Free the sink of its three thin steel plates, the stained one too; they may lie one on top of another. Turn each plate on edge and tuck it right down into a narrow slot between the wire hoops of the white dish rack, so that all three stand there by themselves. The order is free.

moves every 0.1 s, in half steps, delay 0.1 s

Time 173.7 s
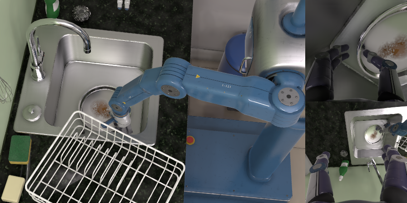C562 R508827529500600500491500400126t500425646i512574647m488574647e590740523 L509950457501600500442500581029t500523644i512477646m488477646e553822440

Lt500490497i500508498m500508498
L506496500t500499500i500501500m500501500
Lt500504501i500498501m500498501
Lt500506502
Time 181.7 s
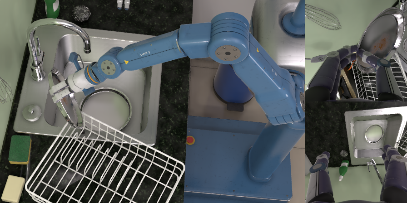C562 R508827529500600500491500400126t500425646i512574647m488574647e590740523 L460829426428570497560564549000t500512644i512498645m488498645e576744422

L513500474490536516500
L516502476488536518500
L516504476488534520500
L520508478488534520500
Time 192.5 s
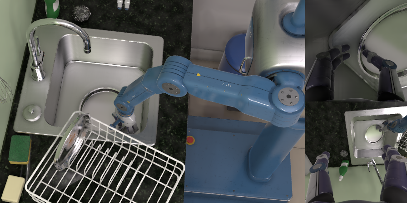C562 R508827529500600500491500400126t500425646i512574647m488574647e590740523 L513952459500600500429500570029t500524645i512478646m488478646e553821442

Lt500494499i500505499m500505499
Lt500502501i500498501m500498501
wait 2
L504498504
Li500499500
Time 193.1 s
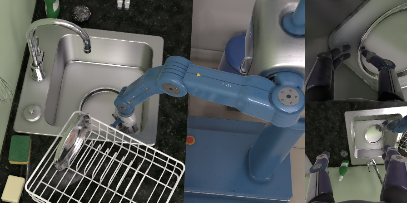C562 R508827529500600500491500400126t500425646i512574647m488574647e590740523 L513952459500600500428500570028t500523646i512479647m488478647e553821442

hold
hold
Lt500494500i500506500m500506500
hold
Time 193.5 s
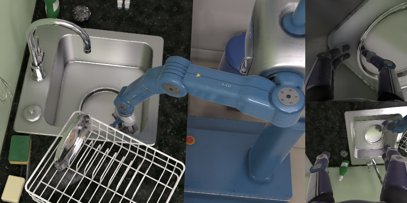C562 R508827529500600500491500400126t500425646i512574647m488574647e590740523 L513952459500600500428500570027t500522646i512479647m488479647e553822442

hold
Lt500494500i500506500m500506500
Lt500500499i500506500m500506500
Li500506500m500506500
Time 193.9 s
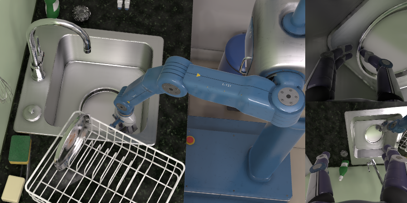C562 R508827529500600500491500400126t500425646i512574647m488574647e590740523 L513952459500600500429500570014t500517646i512486647m488486647e553822442

L506496500i500506499m500506499
Li500506499m500506499
Li500506500m500506500
Lt500501500i500505500m500505500
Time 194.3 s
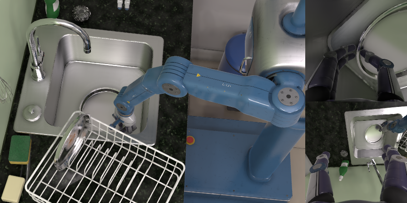C562 R509827529500600500491500400126t500425646i512574647m488574647e590740523 L513952459500600500429500570009t500519645i512493646m488493646e553822442

Lt500497499i500501499m500501499
Lt500496501i500502500m500502500
hold
Lt500501500i500499500m500499500
Lt500498498i500502498m500502498
Lt500496497i500503498m500503498
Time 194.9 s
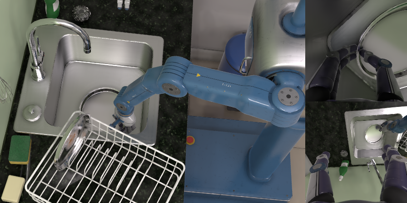C562 R508827529500600500491500400126t500425646i512574647m488574647e590740523 L513952459500600500429500570004t500517645i512496646m488496646e553822442

Lt500497499i500502499
L506494500t500496499i500502499
L506492500t500496499i500503499m500503499
L506492502t500494498i500504499m500504499
L506492502
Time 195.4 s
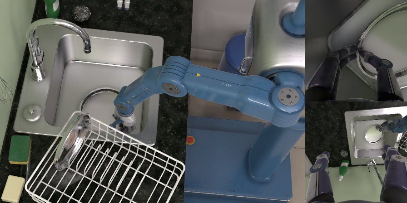C562 R508827529500600500491500400126t500425646i512574647m488574647e590740523 L513951459500600500429500570002t500516645i512497645m488496646e553821443

L506492502t500494498i500504498m500505498
L504492500i500505498
L504492500t500494498m500506498
L504488502t500494498
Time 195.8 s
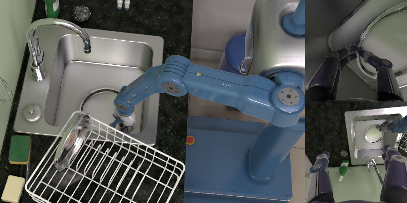C562 R509827529500600500491500400126t500425646i512574647m488574647e590740523 L513951459500600500429500570002t500515645i512497646m488497646e553820443

L504478504i500506498
L502468506t500493498m500506497
L500460506m500506497
L500458508t500492498i500507497m500507497
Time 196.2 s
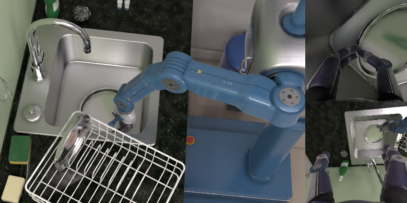C562 R508827529500600500491500400126t500425646i512574647m488574647e590740523 L512946460500600500428500570000t500514644i512497646m488497646e553815444

L498454508t500493497i500508496
L500462508t500493497i500509496m500508496
L502478506
hold
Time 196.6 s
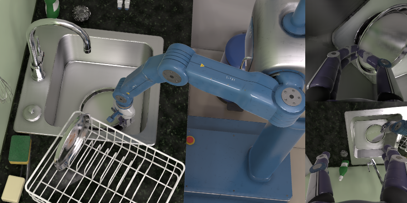C562 R509827529500600500491500400126t500425646i512574647m488574647e590740523 L511939461500600500428500570000t500513644i512499646m488498646e553809446

hold
hold
L498476508t500486494i500512494m500513494
L492452512502502500500t500479489i500518489m500519490
L488434512506506500500t500478489i500519489
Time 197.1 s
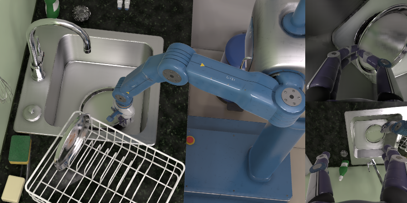C562 R508827528500600500491500400126t500425646i512574647m488574647e590740523 L510936462500600500429500570000t500513644i512499646m488499646e554806447

L488426504508512500500
L492416490512514500500i500517490
L502410476512516498500
L513406468510516492500t500476487m500517490
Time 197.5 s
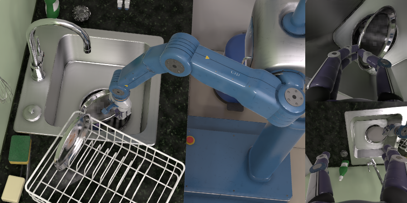C562 R508827529500600500491500400126t500425646i512574647m488574647e590740523 L507921461500600505434496575000t500514645i512500645m488500645e555791445

L527408463506518482500
L539402453499522474500
L547400445495526468500
L543392439493534470500
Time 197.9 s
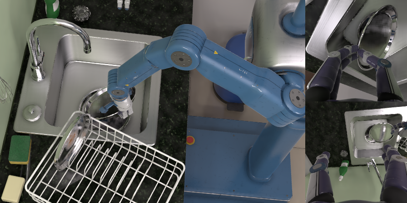C562 R508827529500600500491500400126t500425646i512574647m488574647e590740523 L512902452514599506445503583000t500514645i512500645m488500645e557776440

L535394437492540478500
L523400444492544488500
L515400448492546496500
L503410456492546502500
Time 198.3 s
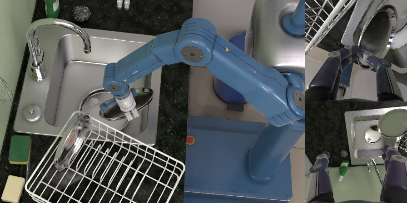C562 R508827528500600500491500400126t500425646i512574647m488574647e590740523 L518881440526596495471513595000t500514645i512500645m488500645e564762436

L495418458494546508500
L489428460494546514500
L485434464494544516500
L481440468494542518500
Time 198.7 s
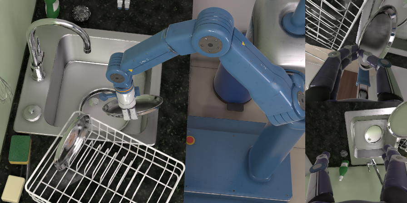C562 R508827529500600500491500400126t500425646i512574647m488574647e590740523 L515864430513598483506517598000t500514645i512500645m488500645e573751435

L479444472496542520500
L477444472498542522500
L477448474498542524500
L478452476498540524500
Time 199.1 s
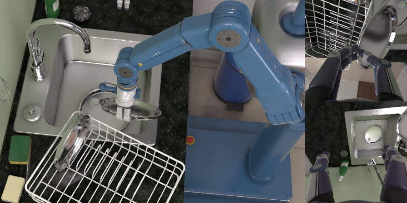C562 R508827529500600500491500400126t500425646i512574647m488574647e590740523 L510854425495598480528520594000t500514645i512500645m488500645e581743433

L478452478498540524500
L476452480500542524500
L478456484500542524500
L478458486498540524500
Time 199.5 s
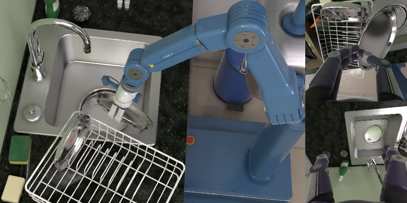C562 R508827529500600500491500400126t500425646i512574647m488574647e590740523 L503845420473595484550528582000t500514645i512500645m488500645e588737425

L476460486498540524500
L476464490496540524500
L476468490496540524500
L478470492494540524500
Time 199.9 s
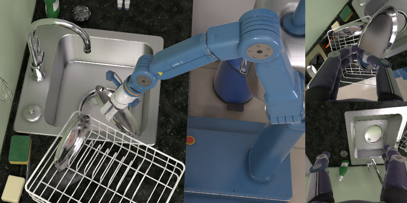C562 R508827529500600500491500400126t500425646i512574647m488574647e590740523 L497838418454588493566539564000t500514645i512500645m488500645e593733416

L478474488494540522500
L480478488494540522500
L484484484492538522500
L488488482492538524500
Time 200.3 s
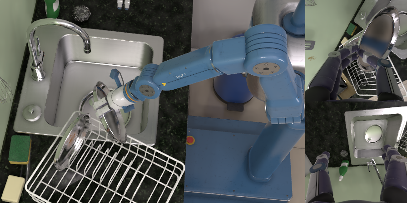C562 R508827529500600500491500400126t500425646i512574647m488574647e590740523 L491833417440580506574552542000t500513645i512500645m488500645e594733404

L492492480490540524500
L498496478489538526500
L500498480487536530500
L502502480487532532500
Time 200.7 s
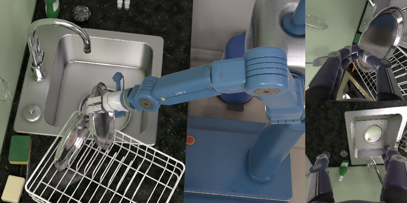C562 R508827529500600500491500400126t500425646i512574647m488574647e590740523 L485830416431569519572568516000t500513645i512500645m488500645e592737391

L502504480483530532500
L502504482481530534500
L504506484479530534500
L506510484481528532500
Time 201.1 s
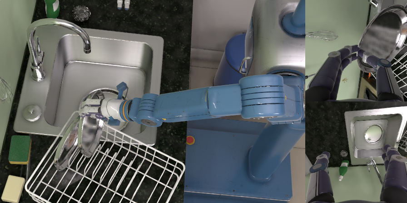C562 R508827529500600500491500400126t500425646i512574647m488574647e590740523 L482830414421555528556583493000t500513644i512500645m488500645e590743378

L508512486481526532500
L510518488483522530500
L512522490485516526500
L514528492488512522500
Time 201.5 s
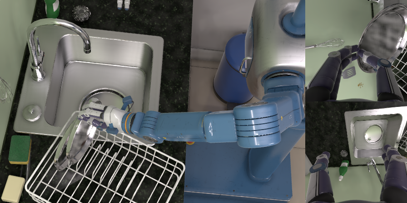C562 R508827528500600500491500400126t500425646i512574647m488574647e590740523 L481833413416541536533591474000t500513644i512500645m488500645e588752367

L512530492490508516500
L510518494494504508500
L508504494
hold
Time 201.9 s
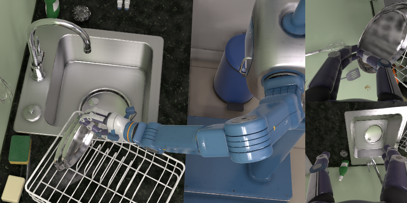C562 R508827528500600500491500400126t500425646i512574647m488574647e590740523 L482839412415535539523592467000t500513644i512500645m488500645e585757365

hold
hold
hold
L508496492
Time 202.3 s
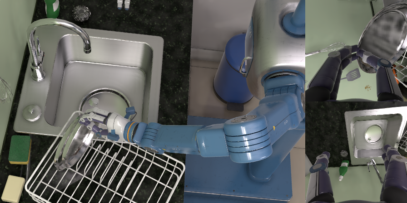C562 R508827529500600500491500400126t500425646i512574647m488574647e590740523 L482839412415536539523592467000t500513644i512500645m488500645e585757365

hold
hold
hold
L520502490498498498500
L528510487496496494500
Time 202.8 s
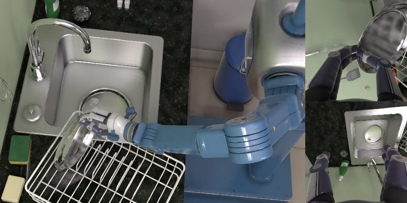C562 R508827529500600500491500400126t500425646i512574647m488574647e590740523 L482838412415536539523592467000t500513644i512500645m488500645e586757364

L526520485
L520528486498496500500
L524536486
L530540483500498502500
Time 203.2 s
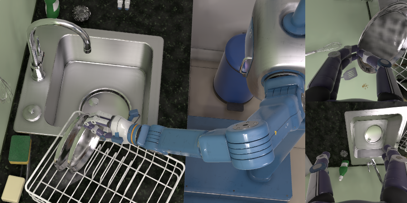C562 R509827528500600500491500400126t500425646i512574647m488574647e590740523 L485844411415538537526590466000t500513644i512500645m488500645e585760361

L530544481502498504500
L526544481
L518538488
L510530492
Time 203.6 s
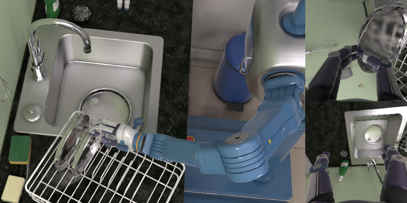C562 R508827528500600500491500400126t500425646i512574647m488574647e590740523 L489853409414536537524591468000t500513644i512500645m488500645e582768357

L506526496
L506520498
L506510496
hold
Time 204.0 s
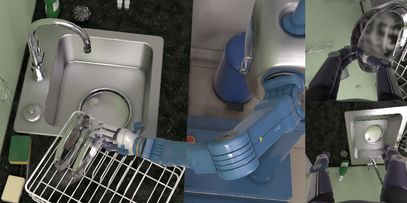C562 R508827529500600500491500400126t500425646i512574647m488574647e590740523 L489859409414536537524591467000t500513644i512500645m488500645e578769361

hold
hold
hold
hold
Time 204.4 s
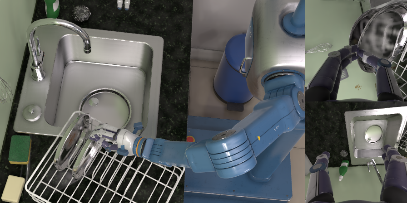C562 R508827529500600500491500400126t500425646i512574647m488574647e590740523 L489859409414536537524591467000t500513644i512500645m488500645e578769361

Lt500488495i500509496m500508496
Lt500501500i500501500m500501500
L508496492t500502500i500498500m500498500
Lt500504500i500496500m500496500
Lt500510500i500486500m500482500
